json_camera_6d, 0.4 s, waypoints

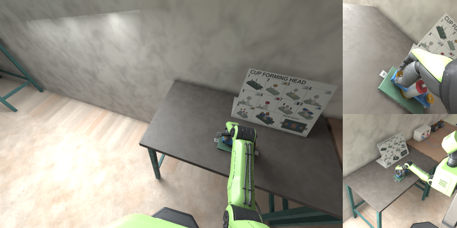R 286 119 777, 1 63 78, 25 -75 61, 8, tips 14 31 123, 17 63 125, 7 45 63, -10 43 56. Base. Camera 752, 0 -62 -78
{"arm": {"position": [0.286, 0.119, 0.777], "rotation": [-0.968, -0.190, 0.166, 0.252, -0.755, 0.606], "gripper": 0.008, "thumb": [0.014, 0.031, 0.123], "index": [0.017, 0.063, 0.125], "middle": [0.007, 0.045, 0.063], "ring": [-0.010, 0.043, 0.056]}, "base": [0.000, 0.000, 0.000]}

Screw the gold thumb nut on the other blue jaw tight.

{"arm": {"position": [0.291, 0.121, 0.775], "rotation": [-0.966, -0.192, 0.172, 0.258, -0.753, 0.605], "gripper": 0.009, "thumb": [0.014, 0.029, 0.123], "index": [0.016, 0.065, 0.125], "middle": [0.007, 0.045, 0.063], "ring": [-0.010, 0.043, 0.057]}, "base": [0.000, 0.000, 0.000]}
